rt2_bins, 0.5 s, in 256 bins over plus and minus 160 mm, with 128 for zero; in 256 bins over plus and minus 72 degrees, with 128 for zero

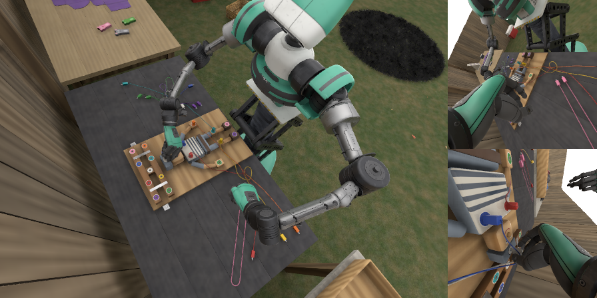R 576 -4 75, 69 16 -70, -21 98 1, 9, tips 22 30 125, 21 65 127, 5 44 115, -9 33 67, -20 34 60. L 461 336 222, 17 -11 -98, 52 86 0, 9, tips 21 -30 124, 21 -63 125, 5 -44 116, -9 -33 67, -20 -34 60. Base. Camera 671 409 928, -34 -33 -88, -83 55 12

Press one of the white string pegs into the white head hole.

0 128 129 122 128 128 128 232 127 129 128 128 127 127 128 130 131 128 128 128 128 128 128 128 128 128 128 128 128 230 128 128 128 128 128 128 128 128 128 128 128 128 128 128 128 128 128 128
